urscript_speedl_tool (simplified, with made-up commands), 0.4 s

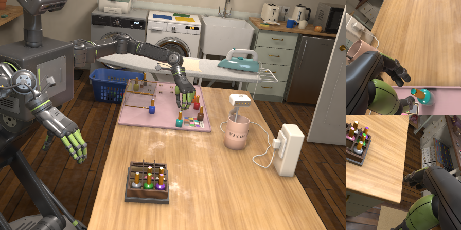R -249 569 932, 0 100 0, 97 0 -24, 96, tips 15 -12 123, 21 106 124, 4 106 125, -13 107 122, -28 104 102. L 113 677 1603, 4 100 -6, -52 7 85, 25, tips 15 -27 124, 24 -67 126, 6 -67 125, -10 -40 66, -22 -40 59. Base. Camera 1626, 4 41 91, 99 -11 0

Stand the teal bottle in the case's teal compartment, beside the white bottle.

right: speedl(in_tool([0.000, 0.000, 0.000, 0.00, 0.00, 0.00]), a=5)
right: rq_move(0)
right: set_thumb([0.000, 0.000, 0.000])
right: set_index([0.000, 0.000, 0.000])
right: set_middle([0.000, 0.000, 0.000])
right: set_ring([0.000, 0.000, 0.000])
right: set_little([0.000, 0.000, 0.000])
left: speedl(in_tool([0.002, -0.005, 0.027, 0.00, 0.00, 0.02]), a=5)
left: rq_move(188)
left: set_thumb([0.000, 0.000, 0.000])
left: set_index([0.000, 0.000, 0.000])
left: set_middle([0.000, 0.000, 0.000])
left: set_ring([0.000, 0.000, 0.000])
left: set_little([0.000, 0.000, 0.000])
set_base([0.000, 0.000, 0.000])
